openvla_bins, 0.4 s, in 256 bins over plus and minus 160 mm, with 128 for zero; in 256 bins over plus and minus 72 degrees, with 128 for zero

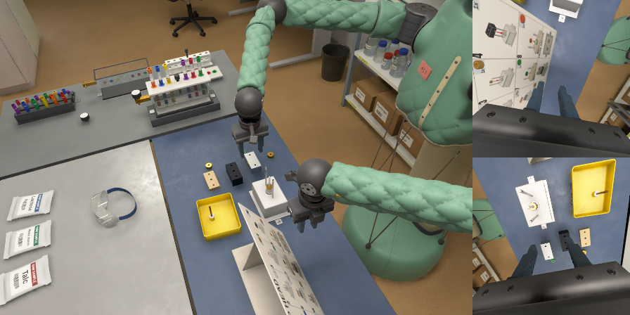R 51 -22 1169, 6 68 73, -94 28 -18, 57. L 195 187 940, 6 68 73, 94 -28 18, 29. Camera 1863, -6 -68 -73

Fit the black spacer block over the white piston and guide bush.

91 126 186 128 128 128 132 128 128 128 128 128 128 66
